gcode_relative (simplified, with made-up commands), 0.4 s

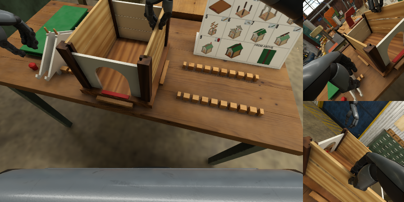R 589 -19 244, 1 4 -100, 19 98 4, 3, tips 16 36 123, 24 56 125, 6 56 124, -13 55 121. L 477 382 241, 0 0 -100, -91 42 0, 22, tips 17 -27 124, 25 -66 125, 6 -66 124, -14 -66 121. Base. Head 0 60. Camera 117 0 545, 50 0 -87, 0 -100 0

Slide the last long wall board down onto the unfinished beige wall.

T1 G91 G1 X-0.2 Y0.9 Z-9.3 A0.0 B0.0 C0.0 S0.0
T1 M100 (thumb) -1.6 -9.3 8.1
T1 M100 (index) 0.0 5.9 3.9
T1 M100 (middle) 0.0 2.7 0.4
T1 M100 (ring) 0.0 1.6 0.9
T2 G91 G1 X-0.5 Y1.0 Z-0.3
